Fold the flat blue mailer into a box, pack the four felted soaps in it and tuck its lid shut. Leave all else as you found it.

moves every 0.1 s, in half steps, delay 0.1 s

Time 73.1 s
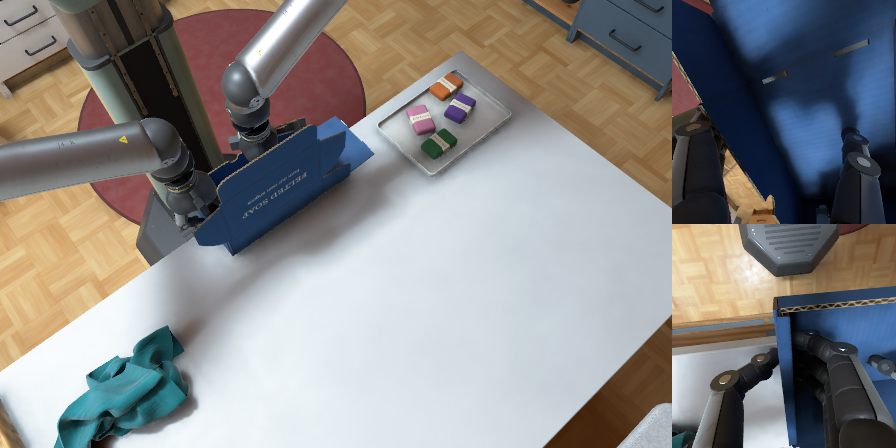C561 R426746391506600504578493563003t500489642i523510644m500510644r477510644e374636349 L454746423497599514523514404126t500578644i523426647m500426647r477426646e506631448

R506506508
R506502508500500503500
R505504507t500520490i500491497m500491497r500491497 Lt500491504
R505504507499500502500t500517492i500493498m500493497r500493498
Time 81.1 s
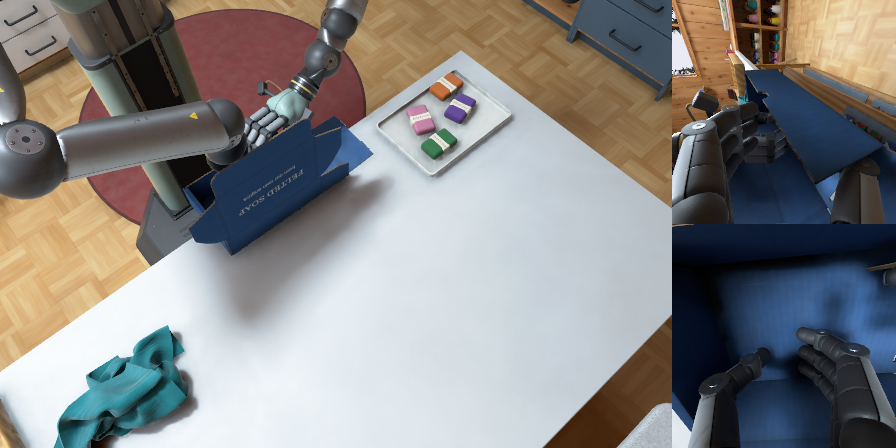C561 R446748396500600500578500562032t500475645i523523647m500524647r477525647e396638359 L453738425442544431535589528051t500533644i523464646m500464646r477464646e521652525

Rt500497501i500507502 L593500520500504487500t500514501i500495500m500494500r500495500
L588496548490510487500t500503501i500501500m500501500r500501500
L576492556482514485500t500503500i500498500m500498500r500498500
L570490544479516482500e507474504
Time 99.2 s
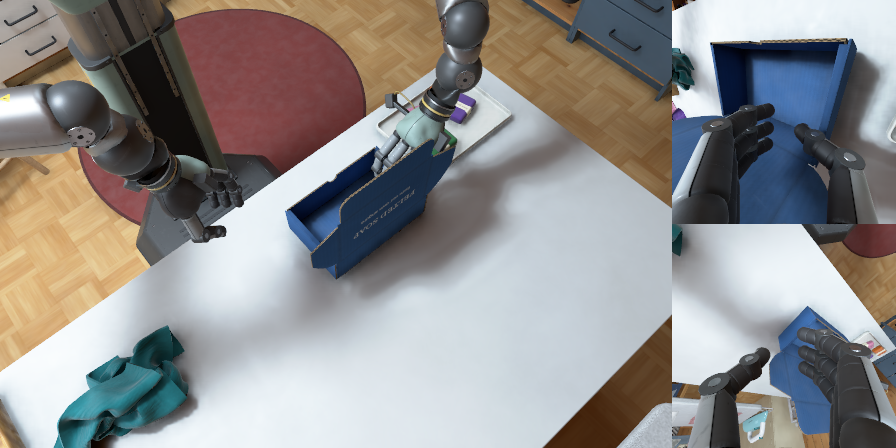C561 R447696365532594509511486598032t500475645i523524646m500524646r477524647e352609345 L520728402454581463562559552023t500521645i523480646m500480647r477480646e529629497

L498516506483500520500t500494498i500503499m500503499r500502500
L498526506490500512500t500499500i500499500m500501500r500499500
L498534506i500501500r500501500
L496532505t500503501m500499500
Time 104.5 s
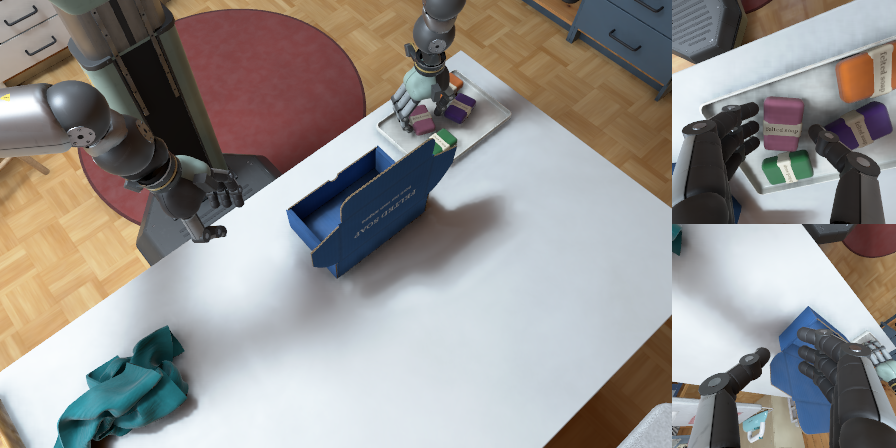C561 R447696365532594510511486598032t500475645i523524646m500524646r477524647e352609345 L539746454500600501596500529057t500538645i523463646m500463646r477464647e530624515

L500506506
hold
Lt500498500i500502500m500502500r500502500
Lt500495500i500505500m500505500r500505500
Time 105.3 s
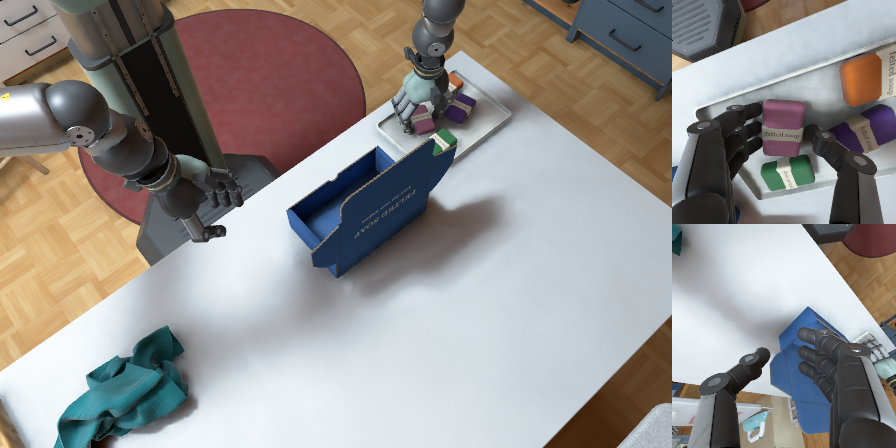C561 R447696365532594510511486598032t500475645i523524646m500524646r477524647e352609345 L538748454500600500596500529047t500533645i523469646m500469647r477469647e530625514

Lt500495500i500505500m500505500r500505500
Lt500499500i500500501m500501500r500501500
Lt500494498i500502499m500502499r500502499
Lt500489497i500504499m500504499r500505499
Lt500485496i500507498m500506499r500507498
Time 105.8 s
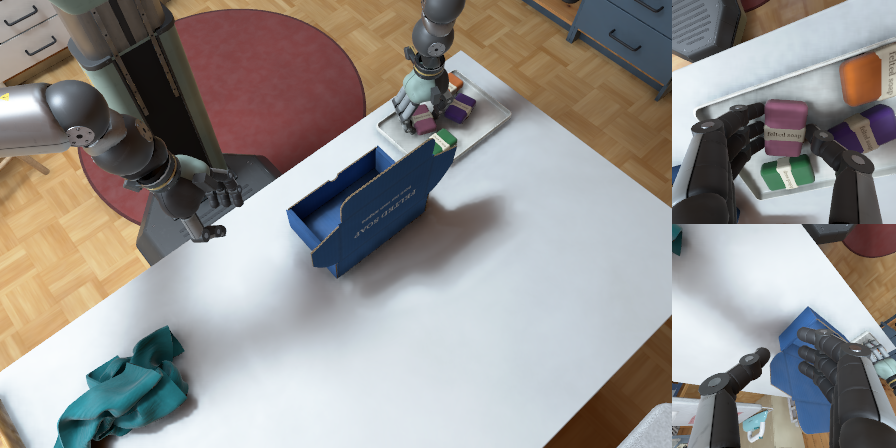C561 R447696365532594510511486598032t500475645i523524646m500524646r477524647e352609345 L539748454500600500596500530042t500531645i523471647m500471646r477471647e530625514

Lm500507499
Li500507499r500508499
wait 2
L499458504e503482471
L499416504500502500500e504462485
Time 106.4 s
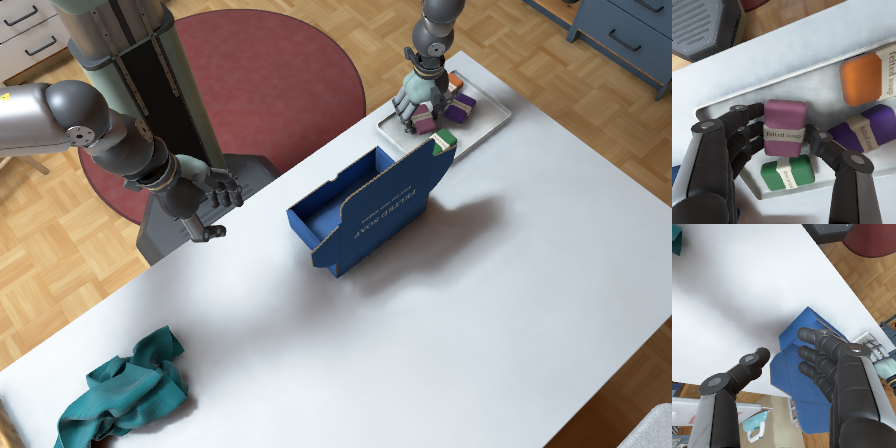C561 R447696365532594510511486598032t500475645i523524646m500524646r477524647e352609345 L538747454500600500596500529041t500530645i523471647m500471647r477471647e530625514

L500406500500512500500e504460483
L498418496500524500500
L495426481500530500500
L493434471501532498500
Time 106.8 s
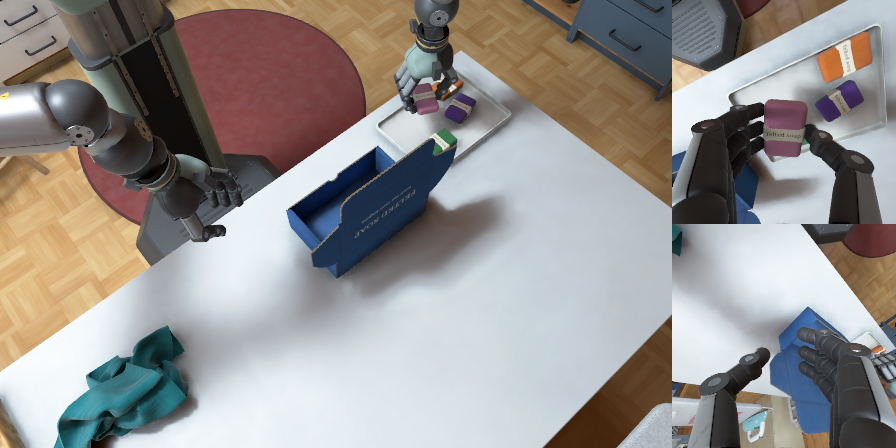C561 R447696365532594509511486598032t500475645i523524646m500524646r477524647e352609345 L538727452500600499598500518041t500530645i523471647m500471647r477471647e530616520

L494444464501534498500
L491458464502534501500
L493476468502534501500
L495492475500534500500
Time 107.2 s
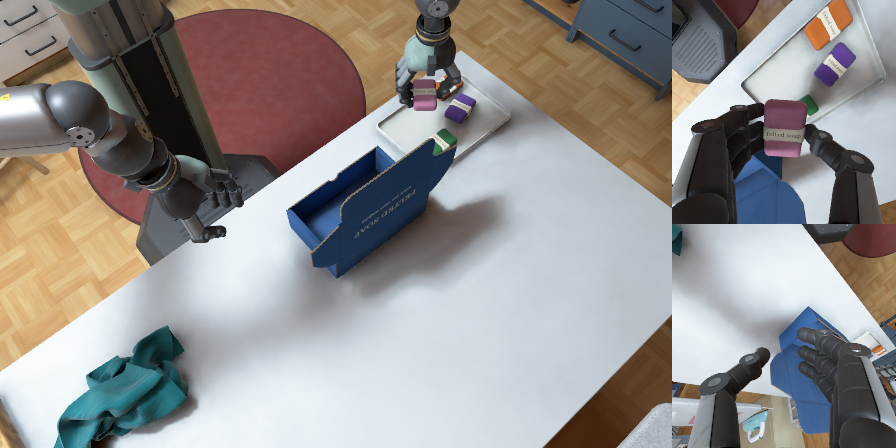C561 R447696365532594510511486598032t500475645i523524646m500524646r477524647e352609345 L536716443500600500600500492041t500530645i523471647m500471647r477471647e531611516

L497502479500534500500e502494423
L500506482500532500500e500494422
L500508482500532500500
L497510482500534500500
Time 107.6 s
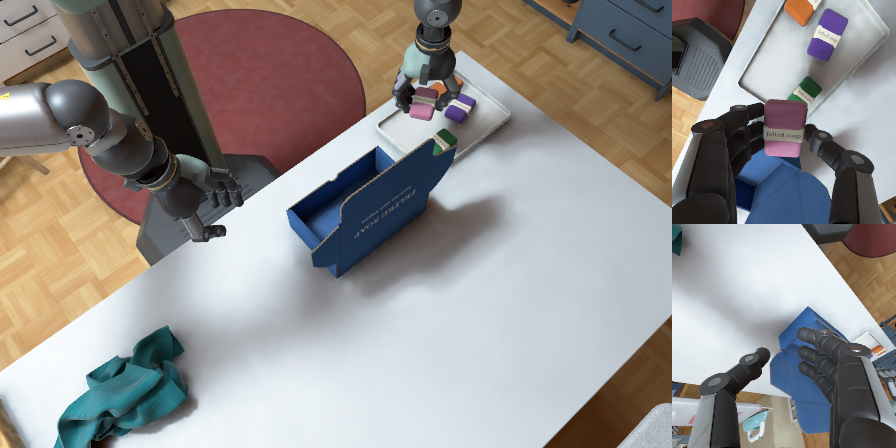C561 R447696365532594510511486598032t500475645i523524646m500524646r477524647e352608345 L536716437500600500593500464041t500530645i523471647m500471647r477471647e531608507

L495510481500534500500
L491510479500532500500
L485510477498528499500
L476508472498524499500
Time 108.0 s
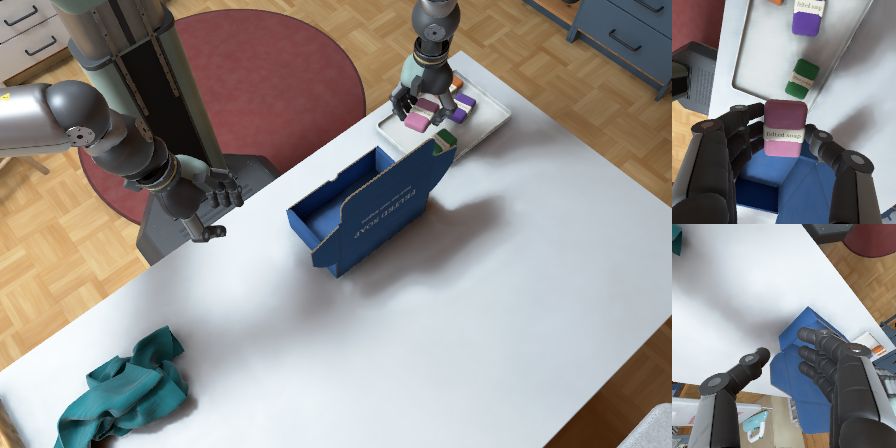C561 R447696365532594510511486598032t500475645i523524646m500524646r477524647e352608345 L534718432500600500583500445041t500530645i523471647m500471647r477471647e531609502

L458508460500520500500
L442508448500514500500
L428508439500512500500
L423506436500512500500e468508379
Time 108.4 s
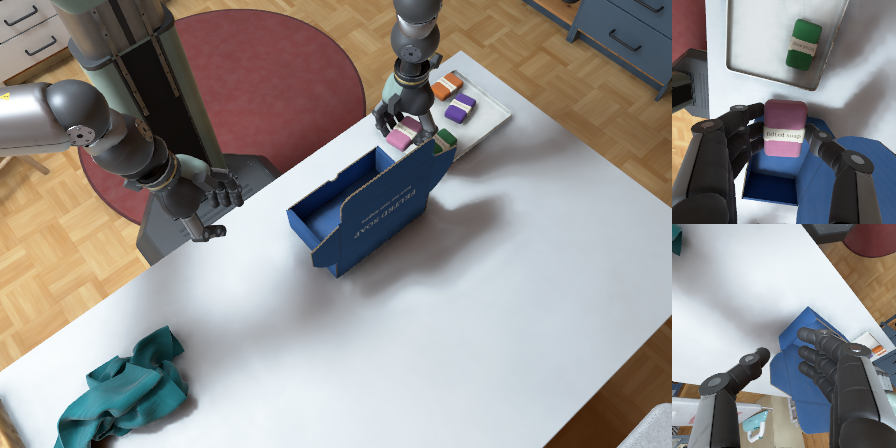C561 R447696365532594509511486598032t500475645i523524646m500524646r477524647e352608345 L522720419500600500574500433041t500530645i523471647m500471647r477471647e529610488

L423508436500512500500e461512378
L423508436500512500500
L425510437500510500500
L429512435500510500500
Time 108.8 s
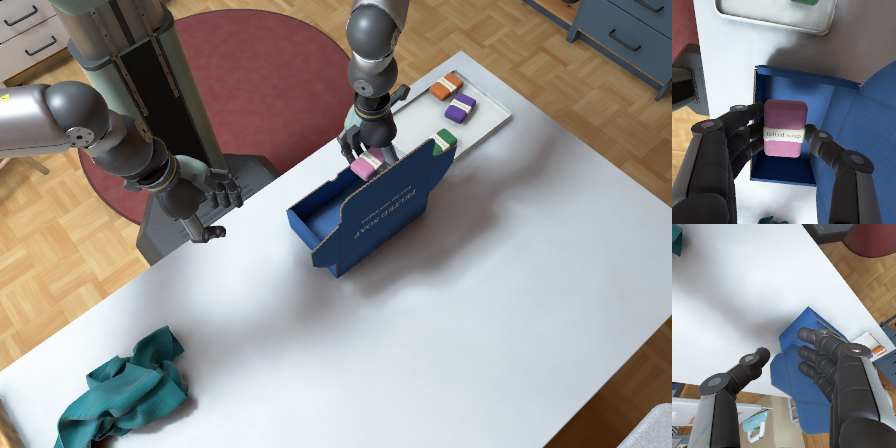C561 R447696365532594509511486598032t500475645i523524646m500524646r477524647e352609345 L505721404500600500568500427041t500530645i523471647m500471647r477471647e523611470

L435524435500510500500
L448538438500508500500
L469564456
L489584475
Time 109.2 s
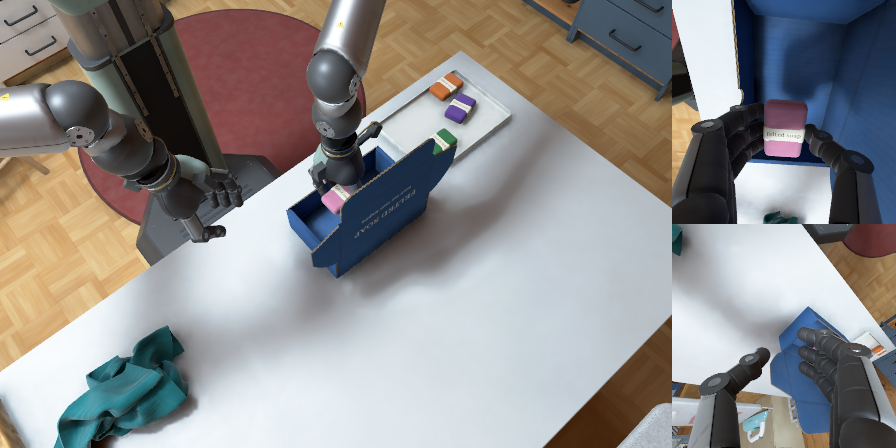C561 R447696365532594510511486598032t500475645i523524646m500524646r477524647e353608345 L494730390500600501564500423041t500530645i523471647m500471647r477471647e513618454

L500588494e449566449
L503578503
L503554505
L501532508t500490498i500506499m500506499r500506498
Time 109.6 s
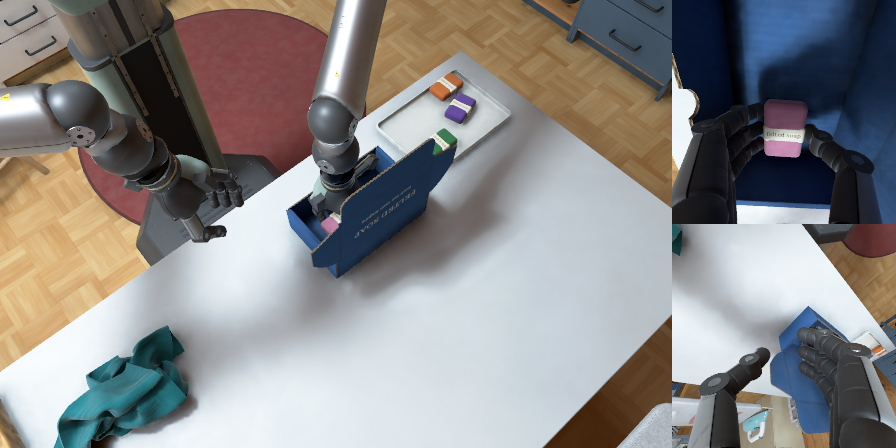C561 R447696365532594509511486598032t500475645i523524646m500524646r477524647e353608345 L494746388500600500564500423041t500530645i523471647m500471647r477471647e509628450

L501514508t500497500i500502500m500502500r500502500
Lt500501500i500499500m500499500r500499500
L499502507
Lt500501500i500499500m500499500r500499500
Li500499500m500499500r500499500
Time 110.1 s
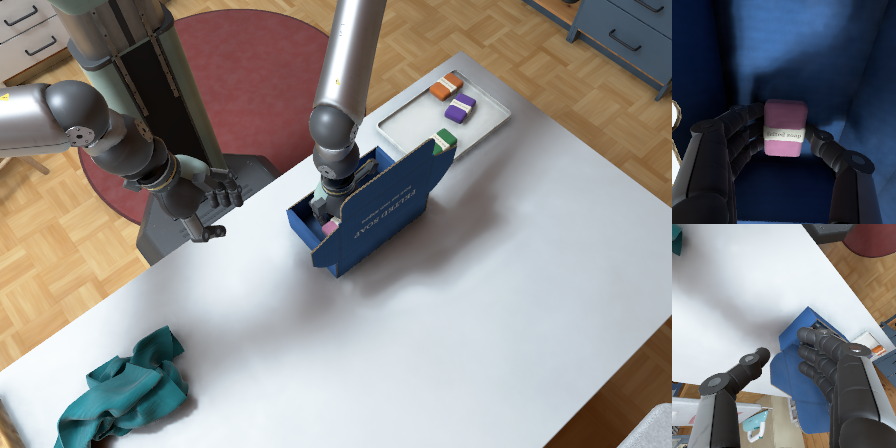C561 R447696365532594510511486598032t500475645i523524646m500524646r477524647e352608345 L494748388500600500564500423044t500532645i523470647m500470647r477470647e508629450

Lt500502500i500497500m500497500r500498500
Lr500498500
Li500498500m500498500
Lr500498500
hold
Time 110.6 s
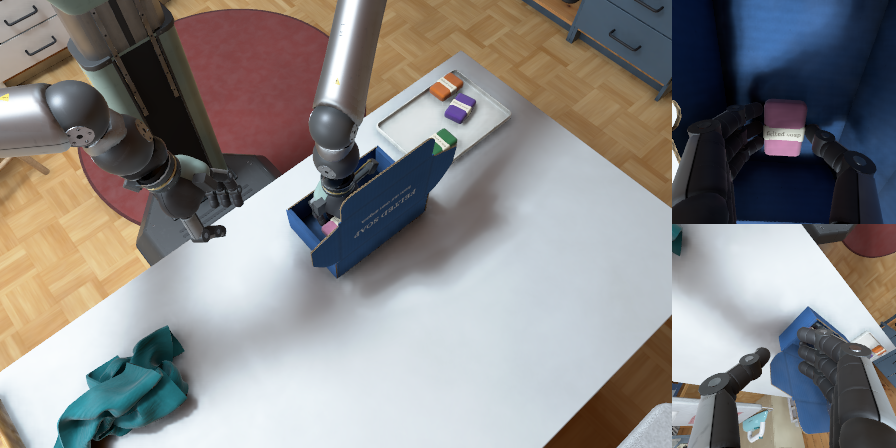C561 R447696365532594510511486598032t500475645i523524646m500524646r477524647e352608345 L494748388500600500564500423049t500534645i523467647m500467647r477468647e508629450

hold
L499456507
L501410511
L507398529
L513410547
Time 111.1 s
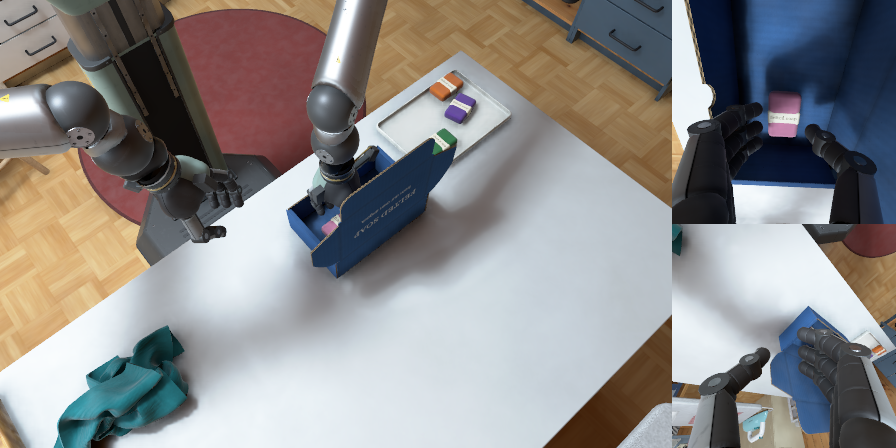C561 R447696365532594510511486598032t500475645i523524646m500524646r477524647e353608345 L494735388500600500564499423049t500534645i523467647m500467647r477467647e511623452

L529436559
L546464567e518476528
L560484574r500500499
L571490578
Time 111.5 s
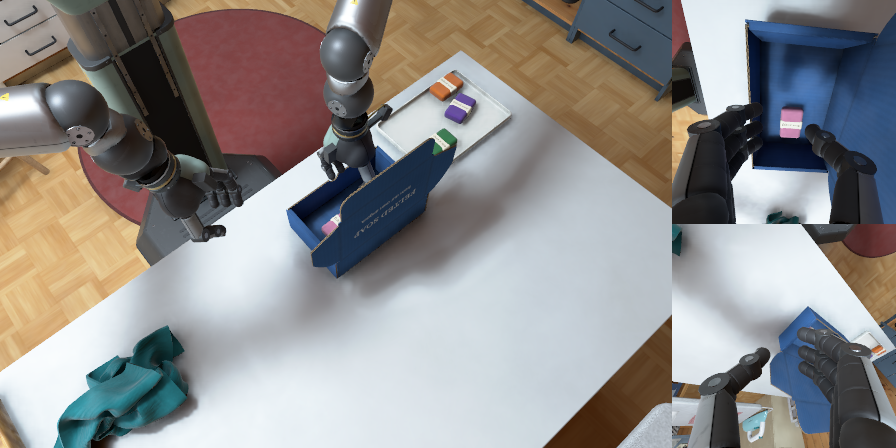C561 R447696365532594510511486598032t500475645i523524646m500524646r477524647e353609345 L504722403500600500564500423049t500534645i523467647m500467647r477467647e522611469

L576494580
L578494581
L579494580
L581494578t500502500i500499500m500499500r500499500e509496533
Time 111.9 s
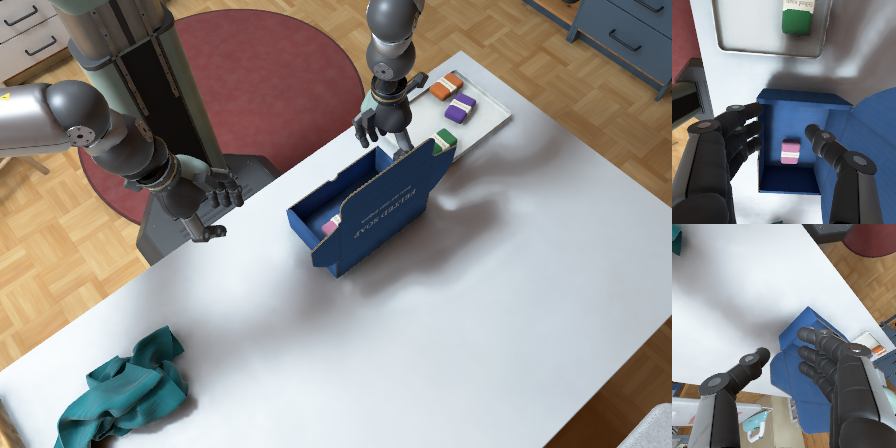C561 R447696365532594509511486598032t500475645i523524646m500524646r477524647e352609345 L521720419500600500564500423049t500534645i523467647m500467647r477467646e529609488

L583488575i500498500m500498500e505492528
L581484571i500499500m500499500e503494524
L579490559t500503500i500497500m500497500r500497500e500502503
L573504543e500518484
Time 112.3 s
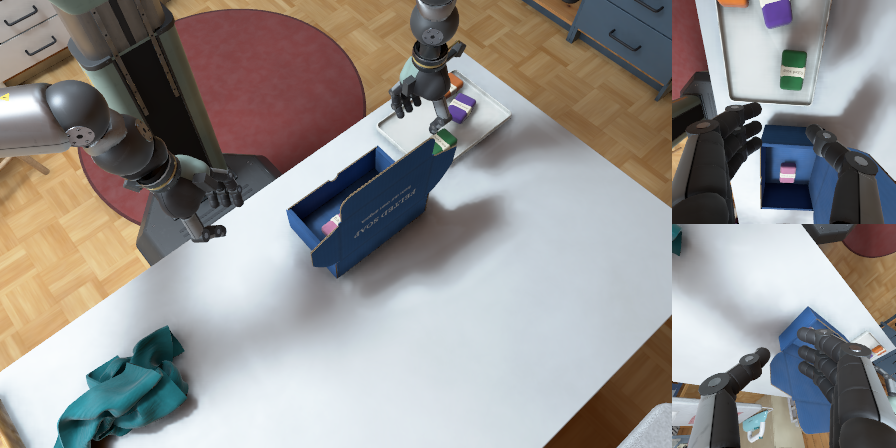C561 R447696365532594510511486598032t500475645i523524646m500524646r477524647e352609345 L539718433500600500564500423052t500536645i523466647m500466647r477466646e531606502

L555544531e501546464
L536578522e501556443
L517560514
L505522507
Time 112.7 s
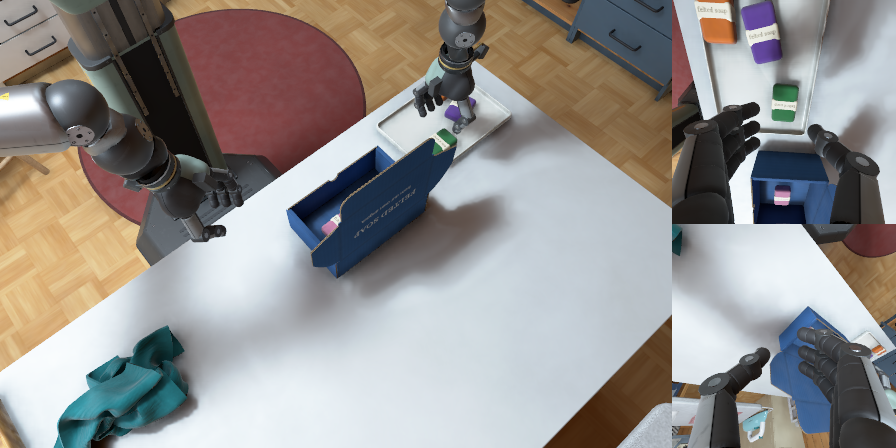C561 R447696365532594509511486598032t500475645i523524646m500524646r477524647e352609345 L547728437500600501564501423055t500537645i523464647m500464647r477464646e531613503

L498502506
hold
hold
hold
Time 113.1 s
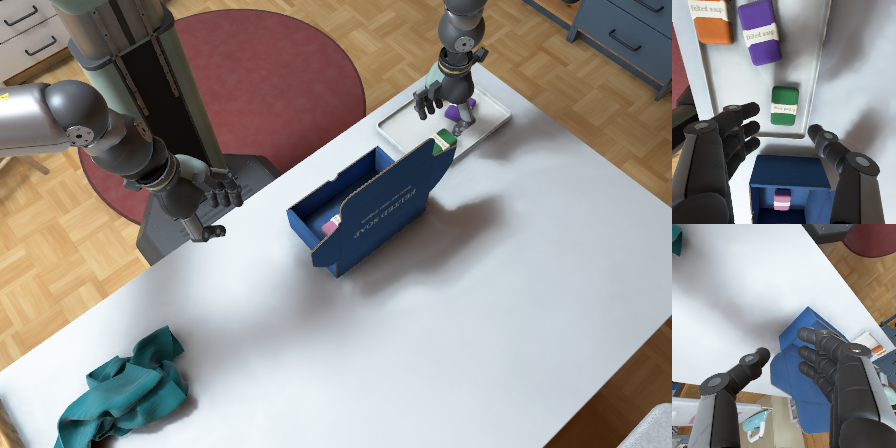C561 R446696365532594509511486598032t500475645i523524646m500524646r477524647e352609345 L547729437500600500564500423055t500537645i523464647m500464647r477464646e531614503

L499544504
L495582506
L495584506
L498560506
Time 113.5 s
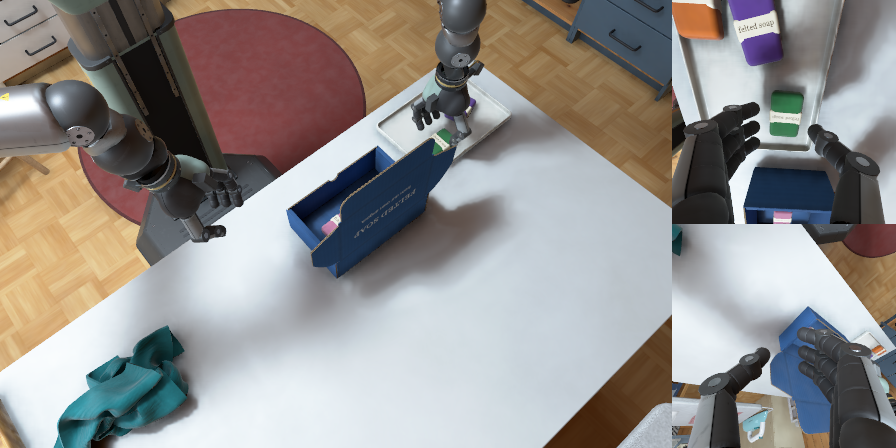C561 R447696365532594510511486598032t500475645i523524646m500524646r477524647e352609345 L547740437500600501564501423055t500537645i523464647m500464647r477464646e531619500

L498540506498502499500
L499526507
L499514507
hold
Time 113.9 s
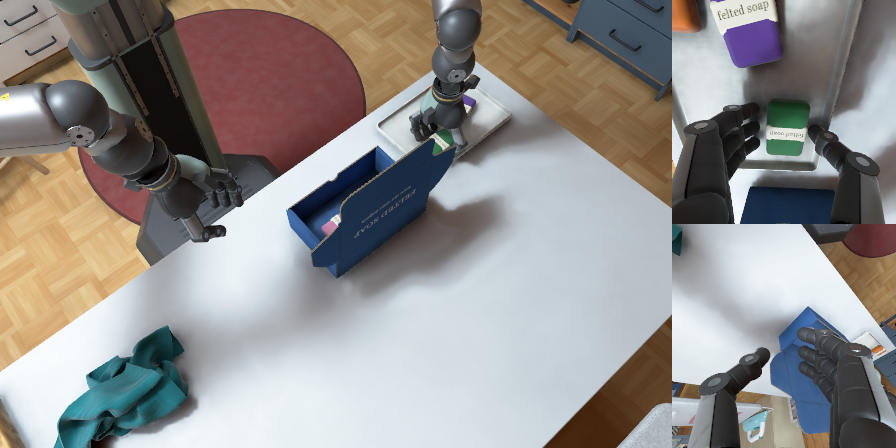C561 R447696365532594509511486598032t500475645i523524646m500524646r477524647e352609345 L546748438500600500563500423055t500537645i523464647m500464647r477464646e530625497

Lt500498500i500502500m500502500r500501500
Lt500495500i500505500m500505500r500505500
hold
Lt500495500i500505500m500505500
Lt500495500i500505500m500505500r500505500
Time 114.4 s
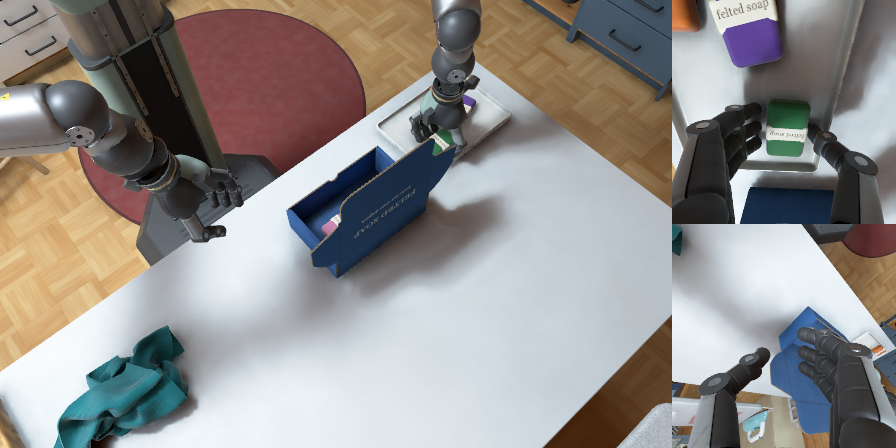C561 R447696365532594510511486598032t500475645i523524646m500524646r477524647e352609345 L546748437500600500563500423050t500535645i523467647m500467647r477467646e530625497

Lt500495500i500505500m500505500r500505500
Lt500494500i500505500m500505500
Lt500499500i500501500m500501500r500500501
Lt500494498i500502499m500502499r500502499
Lt500489497i500505499m500505499r500505499
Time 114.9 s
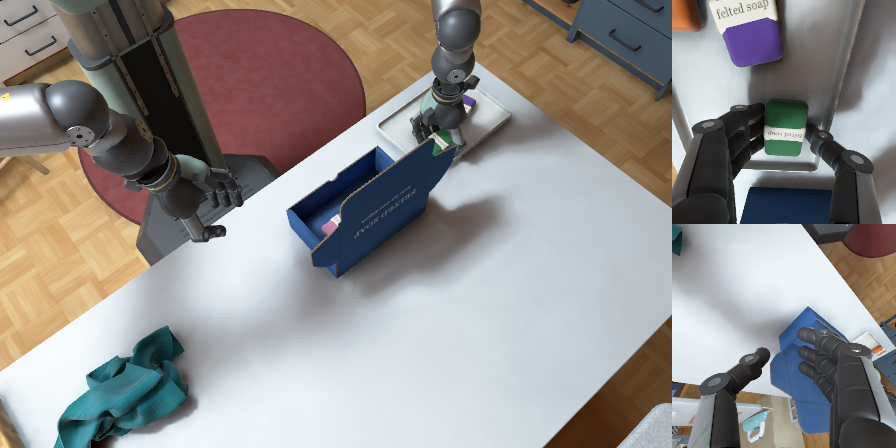C561 R447696365532594510511486598032t500475645i523524646m500524646r477524647e352609345 L546748437500600500563500423043t500532646i523471647m500471647r477470647e530625497

Lt500485496i500507498m500507498r500507498
hold
Li500508498m500508498
Lr500507499
hold
L500494506
L500456506
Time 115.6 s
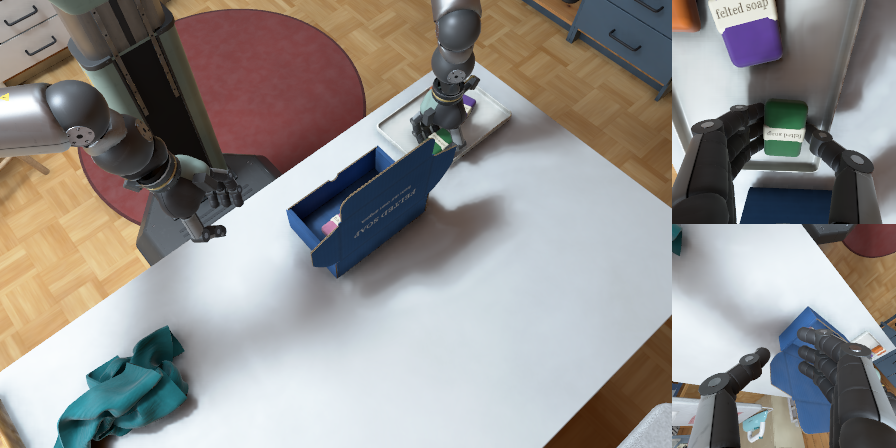C561 R447696365532594510511486598032t500475645i523524646m500524646r477524647e352609345 L546748437500600500563500423041t500530645i523471646m500471646r477471646e530625497

L499416504
L495396503
L487396502e500452479
L475404495e497456469
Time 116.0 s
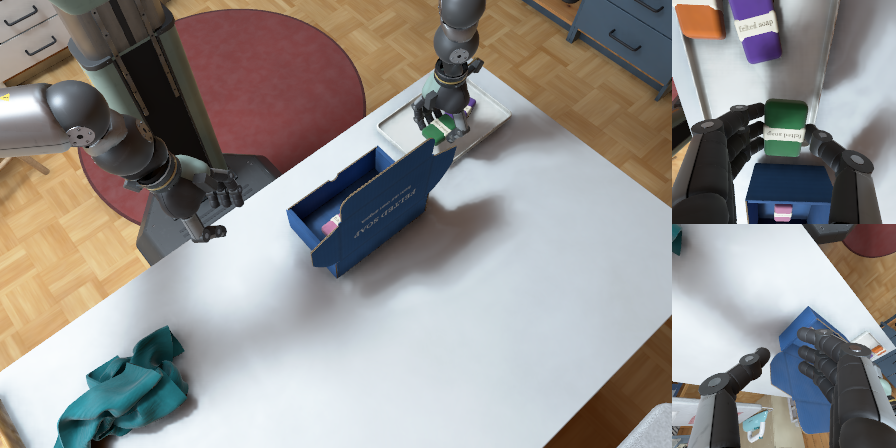C561 R447696365532594510511486598032t500475645i523524646m500524646r477524647e352609345 L545729437501600499563499422041t500530645i523471646m500471646r477471646e531613504

L465424486e496468458
L447466473e494490432
L432510463502498501500
L423526448
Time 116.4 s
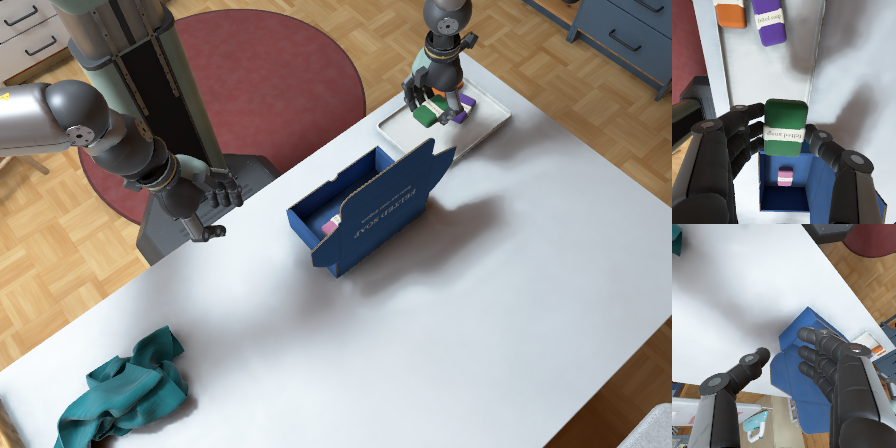C561 R447696365532594509511486598032t500475645i523524646m500524646r477524647e352609345 L536717431501600500563499423041t500530645i523471646m500471646r477471646e531609500

L423520436
L429516429
L431516426
L437524429e464526375
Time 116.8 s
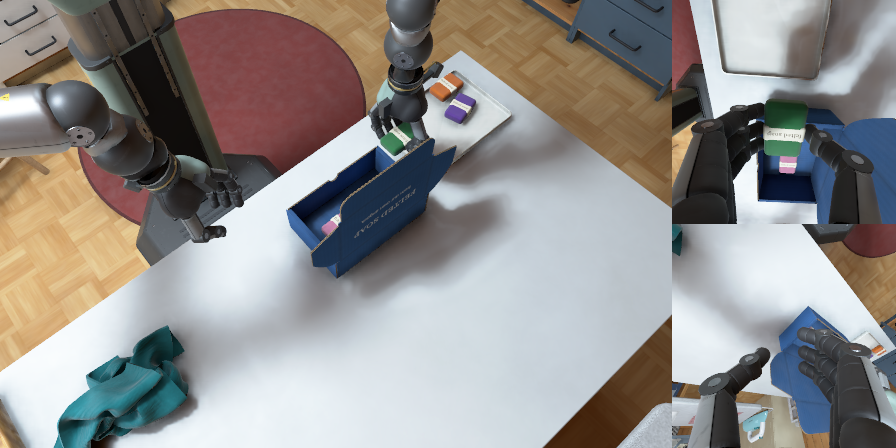C561 R447696365532594510511486598032t500475645i523524646m500524646r477524647e352609345 L522721418500600500564500423041t500530645i523471646m500471646r477471646e529612488

L448538435e456536382
L469562450e454554396
L486584470e454564414
L499590489
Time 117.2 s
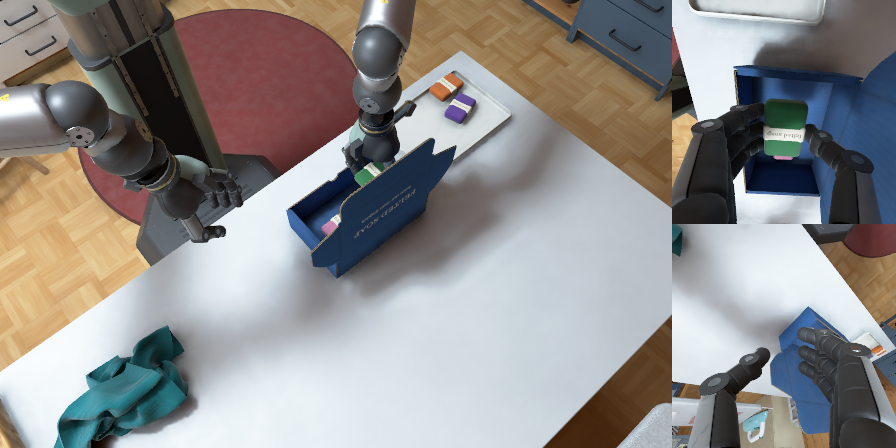C561 R447696365532594510511486598032t500475645i523524646m500524646r477524647e352608345 L510732402500600500564500423041t500530645i523471646m500471646r477471646e521620468

L503582503
L502558507
L500532506t500490498i500505499m500506499r500506499
L500514506t500497500i500502500m500502500r500502500
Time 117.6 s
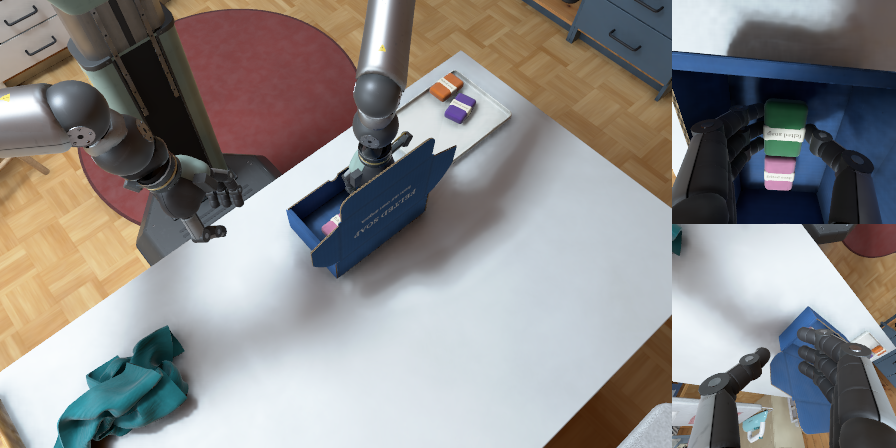C561 R447696365532594510511486598032t500475645i523524646m500524646r477524647e353608345 L510746401500600500564500423041t500530645i523471646m500471646r477471646e519628465

Lt500501500i500499500m500499500r500499500
hold
Lt500501500i500499500m500499500r500499500
Li500499500m500499500r500499500
Lt500502500i500498500m500498500r500498500
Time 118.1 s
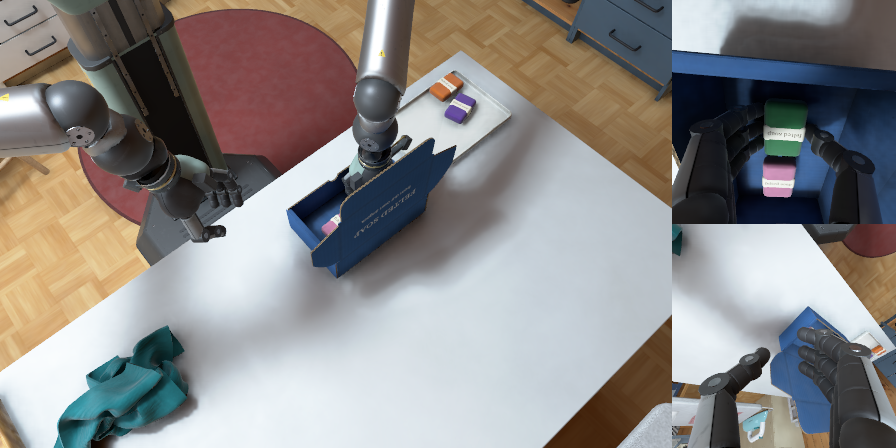C561 R447696365532594510511486598032t500475645i523524646m500524646r477524647e352608345 L511748401500600500564500423045t500532645i523470647m500470647r477470647e519629465

hold
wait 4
L499456507
L499410510
L505398528
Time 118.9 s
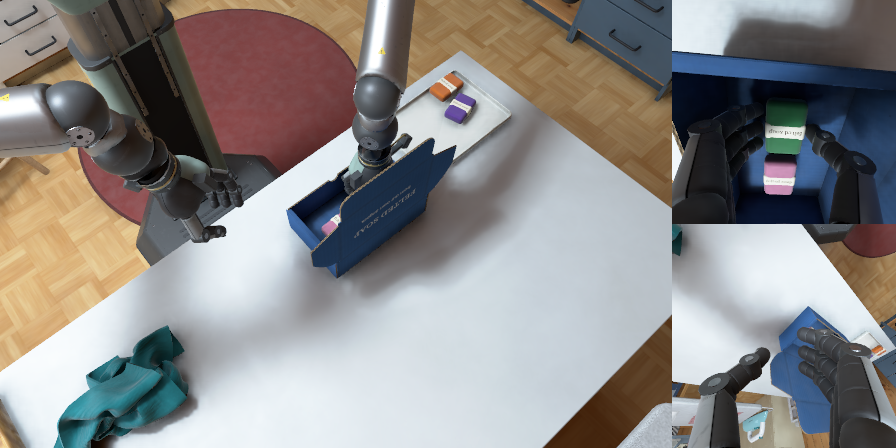C561 R447696365532594510511486598032t500475645i523524646m500524646r477524647e352608345 L510744401500600500564500423048t500534645i523468647m500468647r477468647e520627466

L514408548502498501500
L532434564502488501500
L550458574502478501500t500501500i500498500m500498500r500499500e514480536
L564474580502472501500t500503500i500496500m500496500r500496500e513490540
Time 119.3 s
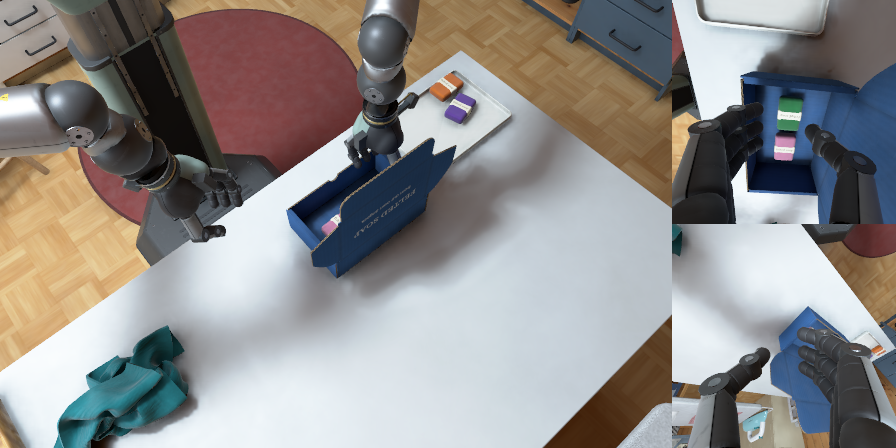C561 R447696365532594510511486598032t500475645i523524646m500524646r477524647e352608345 L514724409500600499567499426048t500534645i523468647m500468647r477468647e526615478

L572480582500470500500t500501500i500499500m500499500r500499500e511494543
L571488578500468500500t500504500i500496500m500496500r500496500
L566490574501466498500t500504500r500496500
L549492560501466498500
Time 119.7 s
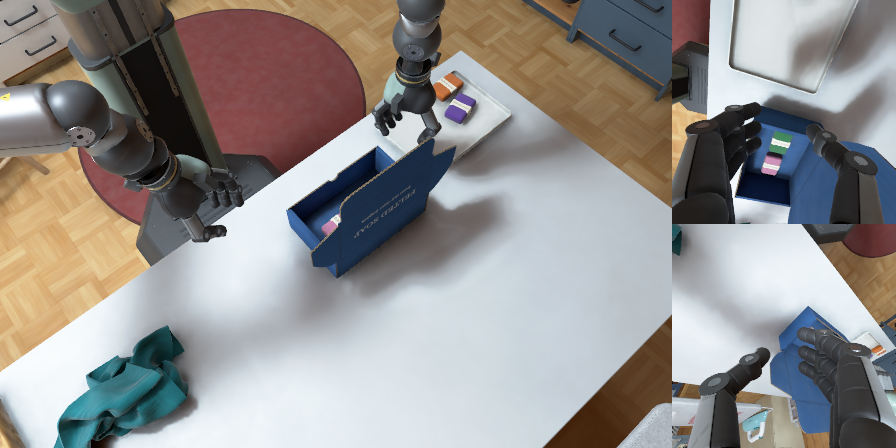C561 R447696365532594510511486598032t500475645i523524646m500524646r477524647e352608345 L531719427500600499584500445053t500536645i523465647m500465647r477465647e531612500

L535494545500466500500t500501500i500499500m500499500r500499500
L527494533502464501500t500504500i500496500m500497500r500497500
L524494531502464501500m500497500
L521496528500466500500i500497500
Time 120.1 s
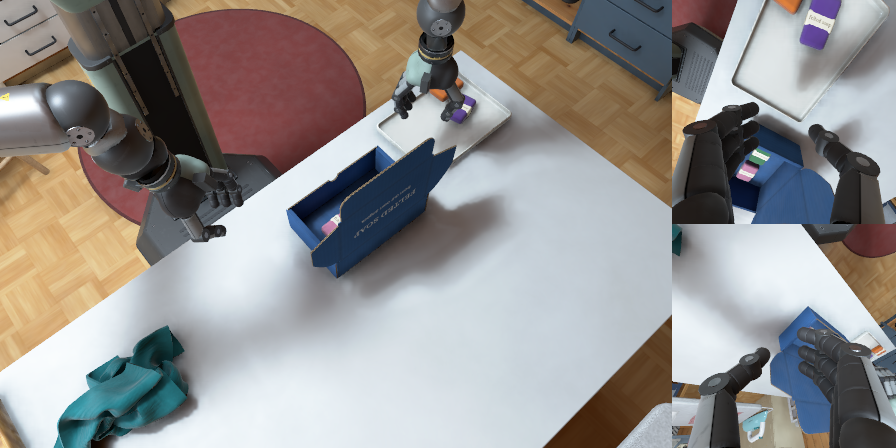C561 R447696365532594510511486598032t500475645i523524646m500524646r477524647e352608345 L538717435500600500594500466058t500539645i523463647m500463647r477463647e531612507

L518498528500466500500t500501500i500499500r500499500
L515498526500464500500t500503500i500497500m500497500r500497500
L515498523500464500500m500497500
L515498523500466500500
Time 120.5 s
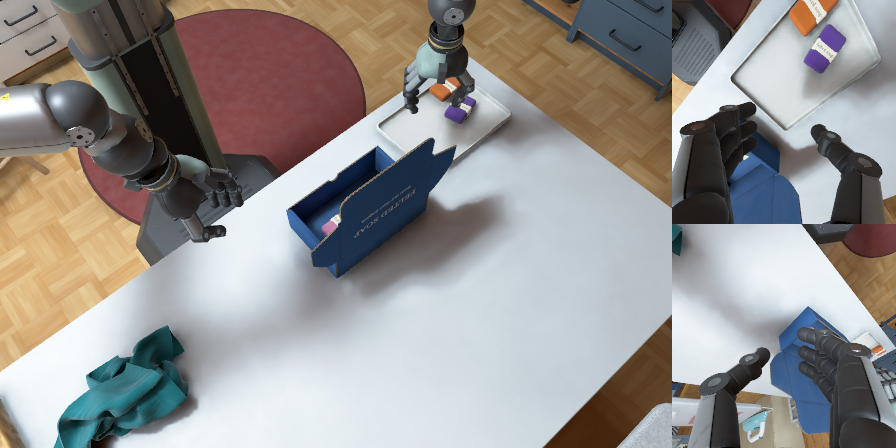C561 R447696365532594510511486598032t500475645i523524646m500524646r477524647e352608345 L542716440500600500600500496064t500542645i523460647m500460647r477460647e531613513

Re516506500 L515498523500466500500e501500464
L516498524500464500500t500503500i500497500m500497500r500497500
L519498527500464500500
L520502530500466500500
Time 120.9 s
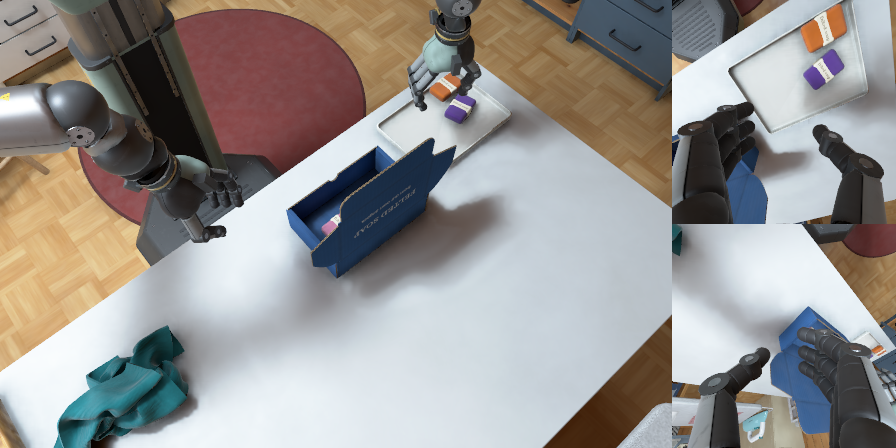C561 R447696365532594510511486598032t500475645i523524646m500524646r477524647e352608345 L546715444500600500597500523069t500544645i523457647m500457647r477457647e531613517

L521508531500466500500
L524514531500466500500t500503500i500497500m500497500r500497500
L524518533500464500500
L524524533500464500500i500498500
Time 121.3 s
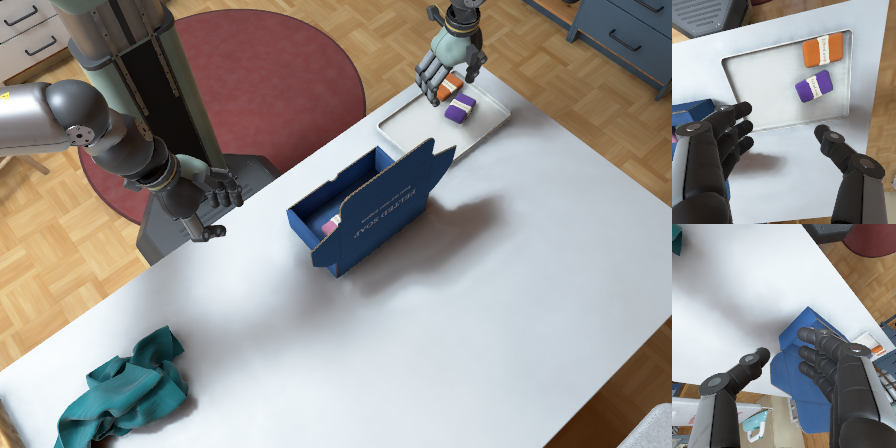C561 R447696365532594510511486598032t500475645i523524646m500524646r477524647e352608345 L550717449500600500589500545072t500546645i523455647m500456647r477456647e530614520

L526528535500466500500t500502500i500499500
L526532535500466500500t500503500i500497500m500497500r500497500
L526536535500466500500t500502500i500498500m500498500r500498500
L524540536500464500500t500503500i500497500m500497500r500497500
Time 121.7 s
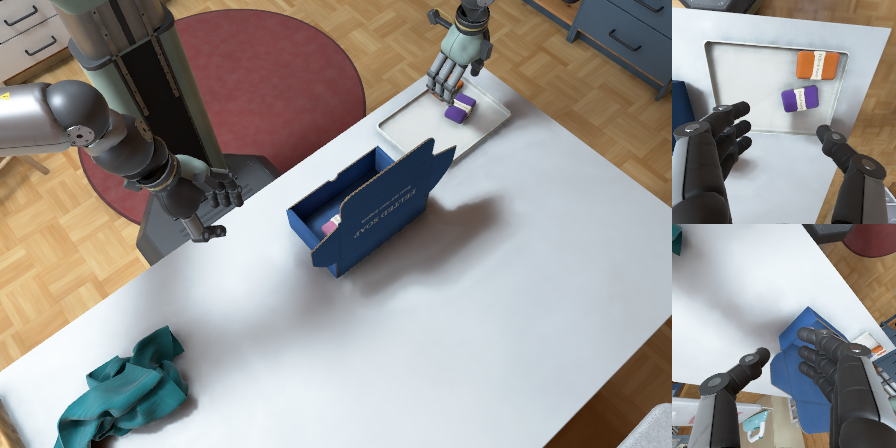C561 R447696365532594510511486598032t500475645i523524646m500524646r477524647e352608345 L556722455500600500574500567077t500548645i523453647m500453647r477453647e530617523

L524538533500466500500
L516524524500480500500
hold
hold
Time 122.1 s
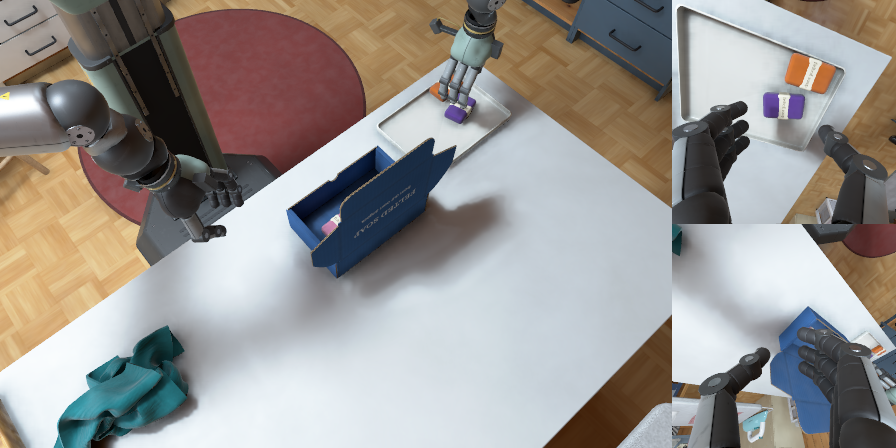C561 R447696365532594510511486598032t500475645i523524646m500524646r477524647e352608345 L561729461500600500557500582082t500551645i523451647m500451647r477451647e529620524

hold
hold
L500542506500498500500
L500580506e508540423
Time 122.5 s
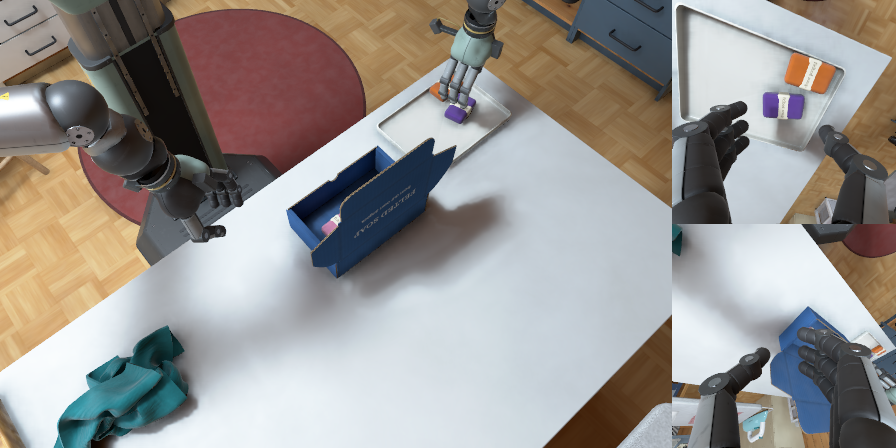C561 R447696365532594510511486598032t500475645i523524646m500524646r477524647e352608345 L561730461500600500557500582082t500551645i523451647m500451647r477451647e529622523

L498582506e506540421
L499558504e504534430
L499540504
L498526506
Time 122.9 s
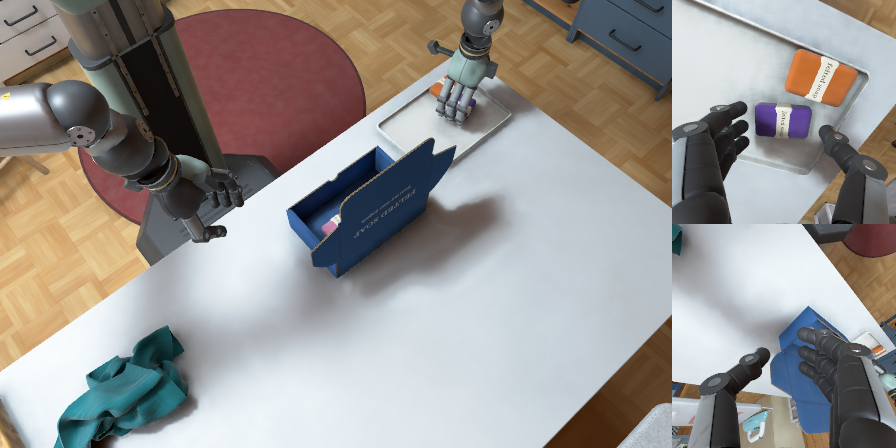C561 R447696365532594510511486598032t500475645i523524646m500524646r477524647e352608345 L561745461500600501557500582082t500551645i523450647m500451647r477451647e530627517

L498514506
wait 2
Lt500497500i500502500m500502500r500502500
Lt500494500i500505500m500505500r500505500
hold
